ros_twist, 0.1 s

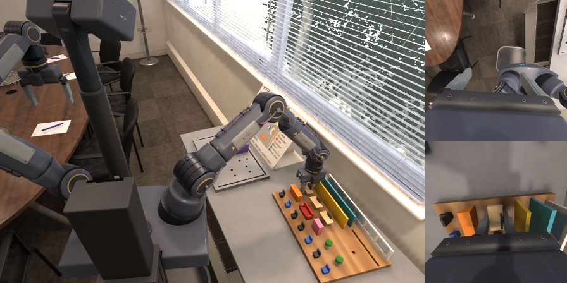R 207 -691 44, 0 0 -100, 15 -99 0, 29. L 277 269 514, 0 0 -100, 0 -100 0, 110. Base. Camera -568 -225 958, 79 -5 -62, -8 -100 -2

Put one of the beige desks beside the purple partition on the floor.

right_twist: {linear: {x: 0.000, y: 0.000, z: 0.027}, angular: {x: 0.00, y: 0.00, z: 0.00}}
right_gripper: {position: 0.000}
left_twist: {linear: {x: 0.000, y: 0.000, z: 0.000}, angular: {x: 0.00, y: 0.00, z: 0.00}}
left_gripper: {position: 0.110}
cmd_vel: {linear: {x: 0.000, y: 0.000}, angular: {z: 0.00}}
